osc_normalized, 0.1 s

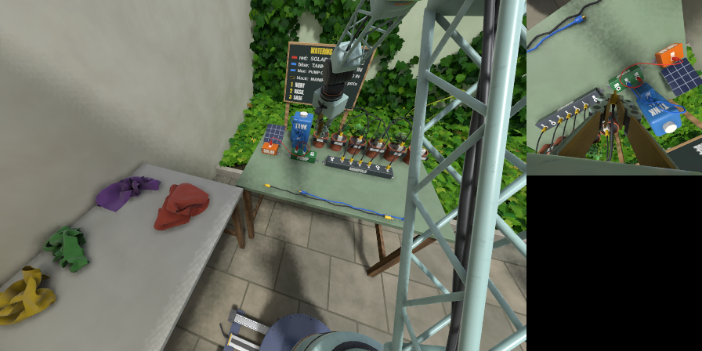R 917 199 262, 32 -1 -95, 57 80 18, 14. Base. Camera 55 235 782, 65 22 -73, 31 -95 0

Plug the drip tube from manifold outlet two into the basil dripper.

[0.099, -0.038, 0.020, -0.061, -0.063, 0.027, 1.00, 0.000, 0.000, 0.000]
